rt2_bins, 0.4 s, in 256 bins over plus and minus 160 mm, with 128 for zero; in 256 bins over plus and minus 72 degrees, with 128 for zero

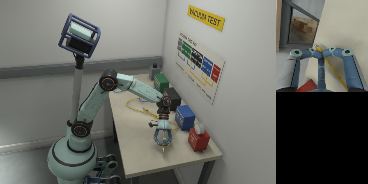R 421 -284 53, -20 -67 -72, 21 69 -69, 3, tips 0 -8 129, 10 4 132, -10 3 132. Base. Camera 79 -973 911, 22 81 -55, 97 -24 2

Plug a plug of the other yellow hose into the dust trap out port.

0 145 157 177 118 137 139 255 128 130 128 125 127 126 131 126 127 128 128 128
